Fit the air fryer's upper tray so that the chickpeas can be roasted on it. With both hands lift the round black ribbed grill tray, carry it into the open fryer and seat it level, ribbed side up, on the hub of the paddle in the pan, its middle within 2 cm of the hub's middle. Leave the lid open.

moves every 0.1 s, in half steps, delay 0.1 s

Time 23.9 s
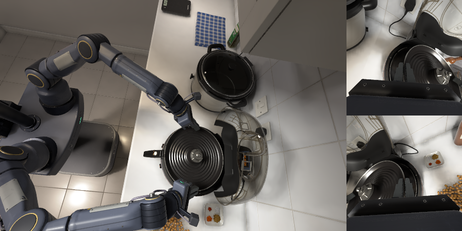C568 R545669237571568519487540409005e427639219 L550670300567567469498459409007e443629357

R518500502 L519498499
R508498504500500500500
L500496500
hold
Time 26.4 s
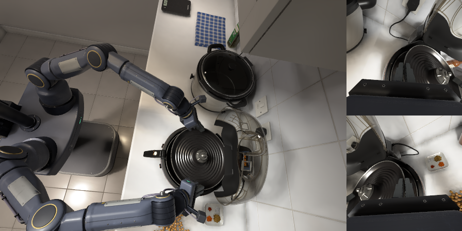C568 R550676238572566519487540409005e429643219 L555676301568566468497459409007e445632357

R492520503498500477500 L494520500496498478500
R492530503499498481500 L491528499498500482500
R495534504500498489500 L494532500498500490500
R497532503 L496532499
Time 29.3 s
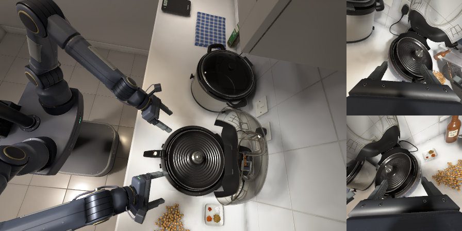C568 R507663241581556518493540409107e387611209 L512663304577556468492459409106e408598362

R460490506 L458492501
R479494506 L477496502
R491498503
hold
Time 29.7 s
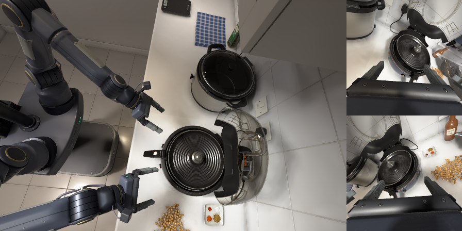C568 R502662242581556518493540409110e381608211 L507662304577555468492459409110e403596363

hold
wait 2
R497496503 L497498503
hold
hold
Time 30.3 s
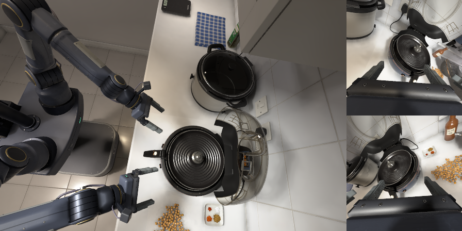C568 R502662242581556518493540409110e381608211 L507662304577555468492459409110e403596363

hold
hold
hold
hold
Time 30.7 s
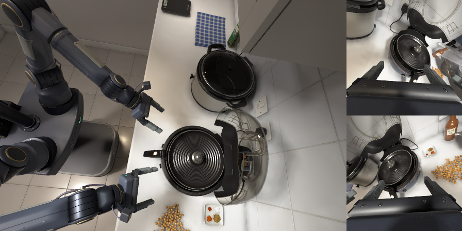C568 R502662242581556518493540409110e381608211 L507662304577555468492459409110e403596363

hold
hold
hold
hold
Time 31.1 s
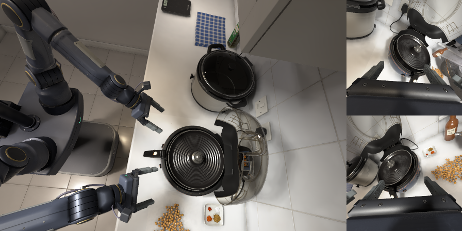C568 R502662242581556518493540409110e381608211 L507662304577555468492459409110e403596363

done
